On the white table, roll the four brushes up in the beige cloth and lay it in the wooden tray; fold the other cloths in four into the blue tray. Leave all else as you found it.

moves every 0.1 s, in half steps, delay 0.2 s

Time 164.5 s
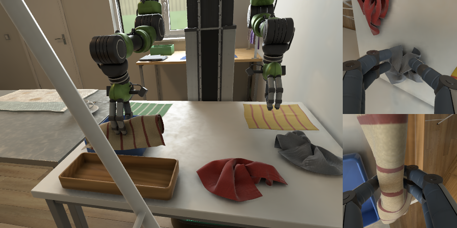C525 R458578392493593463480462410013t500471645i512502647m488501646e479512481 L580577415490587451517550585026t500522645i512479646m488479647e599510513

hold
hold
hold
hold
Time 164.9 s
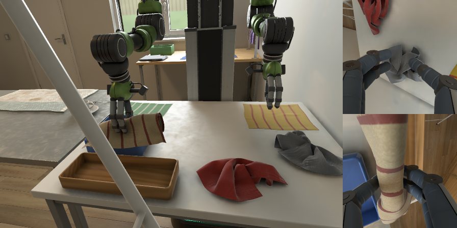C525 R458578393493592462480462410013t500471645i512502647m488501646e479512481 L580576417490587451516550585026t500522645i512479646m488479647e599511513

hold
hold
hold
hold
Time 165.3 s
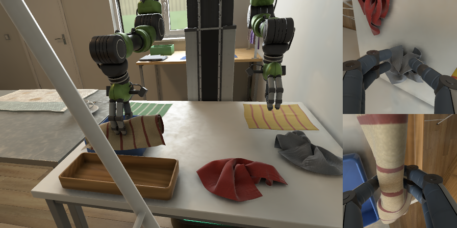C525 R458578392493593463480462410013t500471645i512502647m488501646e479512481 L580577416490587451517550585026t500522645i512479646m488479647e599511513

hold
hold
R500502500 L500504500
R500514502e500516500 L500516502e500516500
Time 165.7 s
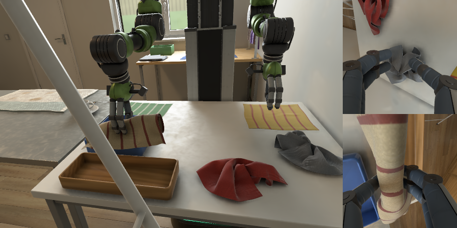C525 R458578392493592463480462410013t500471645i512502647m488501646e479512481 L580576416490587451517550585026t500522645i512479646m488479647e599511513

R502532504e500534500 L502532504e500534500
R502548504e500550500 L502548504e500550500
R502554502e500554500 L502554502e500554500
R500552500e500554498 L500552500e500554498
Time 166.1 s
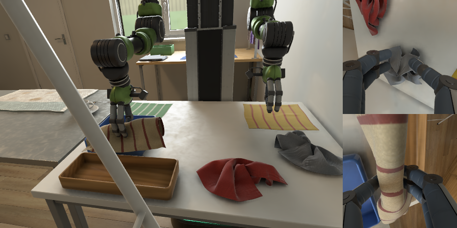C525 R458583393493593463480462410013t500471645i512502647m488501646e479517481 L580581416490587451517550585026t500522645i512479646m488479647e599515513

R500538500e500546498 L500540500e500546498
hold
R500504502
hold
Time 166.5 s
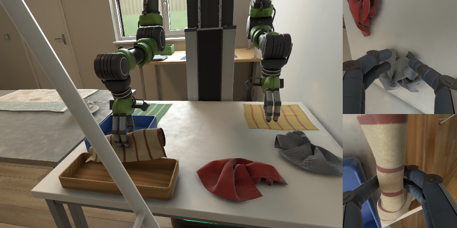C525 R458590392493592463480462410013t500471645i512502647m488501646e479525481 L580589416490587451517550585026t500522645i512479646m488479647e599523513

hold
R500500498
R499500492502500502500
R497498488
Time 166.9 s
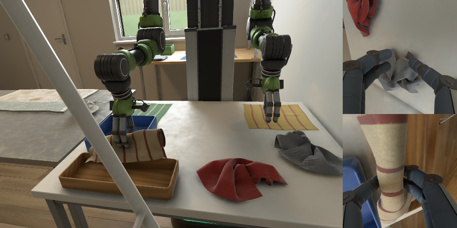C525 R458590392493592463480462410013t500471645i512502647m488501646e479525481 L580589416490587451517550585026t500522645i512479646m488479647e599523513

R496498484504500502500
R496498484504500502500
R496500482506498505500
R496500480
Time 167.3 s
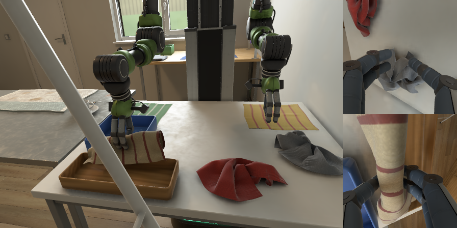C525 R457590390491593464480463409013t500471645i512502647m488501646e478524477 L580589416490587451517550585026t500522645i512479646m488479647e599523513

R496502480506500505500
R496502478504500504500
R496504480504500504500
R496510480504500504500
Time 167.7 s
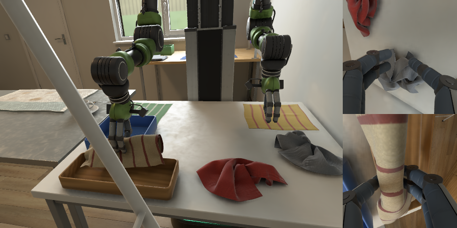C525 R456591386489594467482466408013t500471645i512502647m488501646e478522472 L580589416490587451517550585026t500522645i512479646m488479647e599523513

R496514482504500504500
R496516480
R498516480502500504500
R496516480
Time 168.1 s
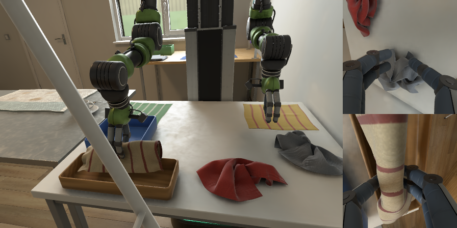C525 R455593382487594469483467407013t500471645i512502647m488501646e477519466 L580589416490587451517550585026t500522645i512479646m488479647e599523513

R498516480
R496514480500500500500
R496512482
R496510482
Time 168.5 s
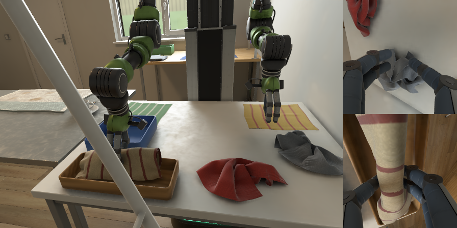C525 R455597378486594470483467407013t500471645i512502647m488501646e476517461 L580589416490587451517550585026t500522645i512479646m488479647e599523513

R495510486
R497508486
R497508488
R497506488
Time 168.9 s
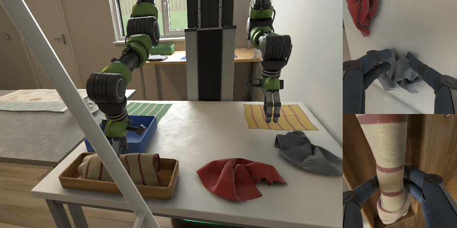C525 R454599375486594470483467407013t500471645i512502647m488501646e475514456 L580589416490587451517550585026t500522645i512479646m488479647e599523513

R497506490
hold
hold
hold
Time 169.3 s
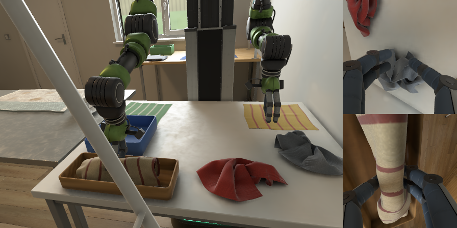C525 R453600373486594470483467407013t500471645i512502647m488501646e474512453 L580589416490587451517550585026t500522645i512479646m488479647e599523513

R502498502
hold
hold
hold
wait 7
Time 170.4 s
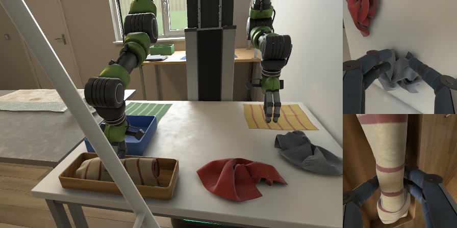C525 R453600373486594470483467407013t500471645i512502647m488501646e474512453 L580589416490587451517550585026t500522645i512479646m488479647e599523513

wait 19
R500498500
R498500496
R499502494500500502500
R499504494
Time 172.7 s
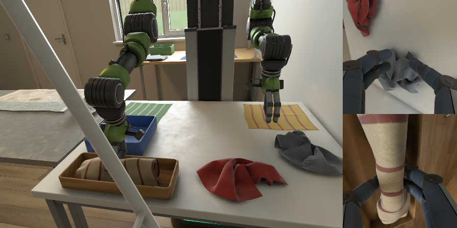C525 R453600372486594470483467407013t500471645i512502647m488501646e474511452 L580589416490587451517550585026t500522645i512479646m488479647e599523513

R501504494
R501504494500500502500
R500504498
R500506500
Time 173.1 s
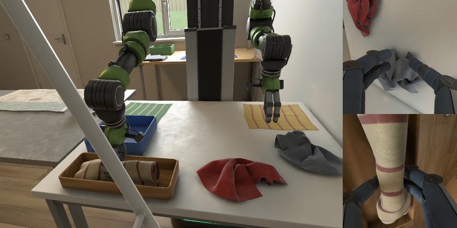C525 R453601371485594470483467407013t500471645i512502647m488501646e474509450 L580589416490587451517550585026t500522645i512479646m488479647e599523513

R500506500
R500506500
R500506502
R500506502
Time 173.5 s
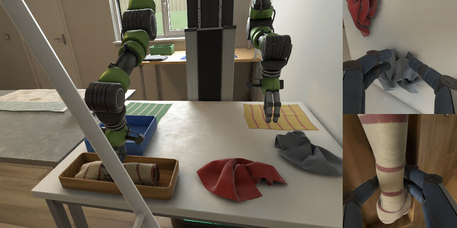C525 R453603371485594470483467407013t500471645i512502647m488500646e474508448 L580589416490587451517550585026t500522645i512479646m488479647e599523513

R500508504
R502506502
R502506504
R502506504
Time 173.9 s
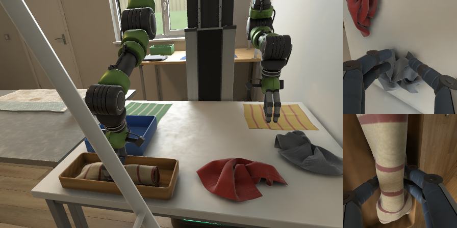C525 R453604371485594470483467407013t500471645i512502647m488500646e474507447 L580589416490587451517550585026t500522645i512479646m488479647e599523513

R501506506
R501506506
R501506508
R501506508
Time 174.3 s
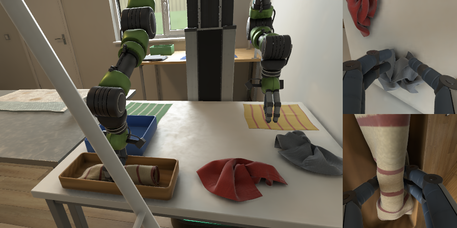C525 R453606371485594470483467407013t500471645i512501647m488500646e474507447 L580589416490587451517550585026t500522645i512479646m488479647e599523513

R501504508
hold
R500498502
hold
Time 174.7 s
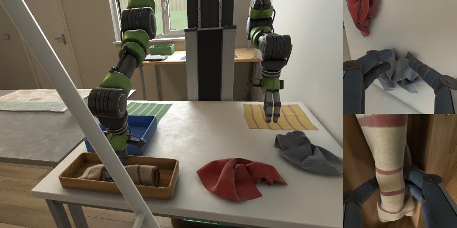C525 R453606372484594469483467407012t500471645i512501646m488501646e474508447 L580589416490587451517550585026t500522645i512479646m488479647e599523513

hold
hold
hold
hold
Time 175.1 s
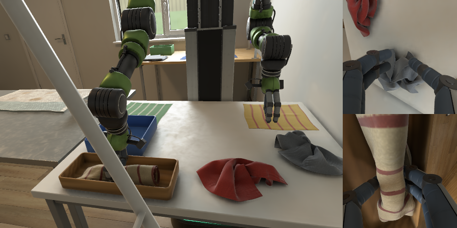C525 R453606372484594470483467407012t500471645i512500646m488501646e474507447 L580589416490587451517550585026t500522645i512479646m488479647e599523513

hold
Rt500515496
hold
hold
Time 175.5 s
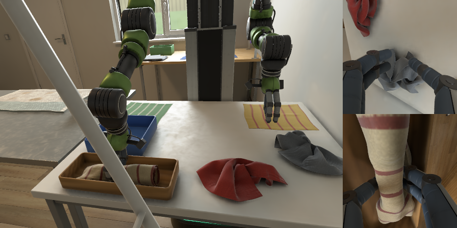C525 R453607372485594470483467407010t500472645i512499646m488501646e474507447 L580589416490587451517550585026t500522645i512479646m488479647e599523513

R500492502
R502486502500500502500
R502480504
R502478504500498502500m500487494
R502476504500498502500
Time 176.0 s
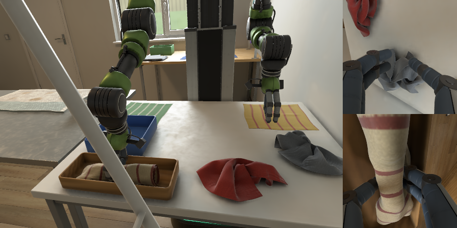C525 R453605372484594470484467407010t500472645i512499646m488501646e474509449 L580589416490587451517550585026t500522645i512479646m488479647e599523513

R502474502
R502474504500498502500i500489494
R501472506
R501472506498498504500
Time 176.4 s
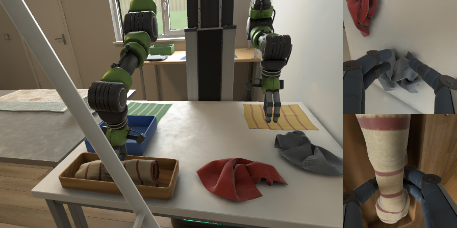C525 R453602372483594470485467407010t500472645i512499646m488501647e475511452 L580589416490587451517550585026t500522645i512479646m488479647e599523513

R501472508498498504500
R501472510498496504500
R503472514498496504500
R504474520498496504500
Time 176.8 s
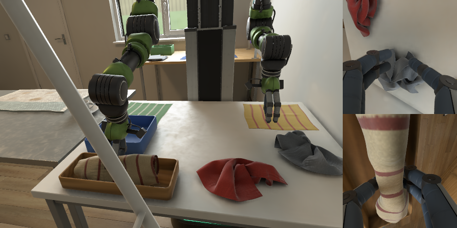C525 R453597373482593468487466407010t500472645i512499646m488501647e476514456 L580589416490587451517550585026t500522645i512479646m488479647e599523513

R506476525497496506500
R505482529498496504500
R505488531498496504500
R505496531
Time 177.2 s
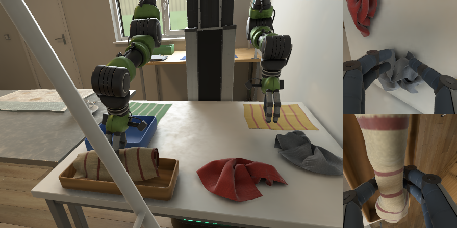C525 R454593376481592467490464407010t500472645i512499646m488501647e478518463 L580589416490587451517550585026t500522645i512479646m488479647e599523513

R507502531
R506508523
R503512514
R501514506
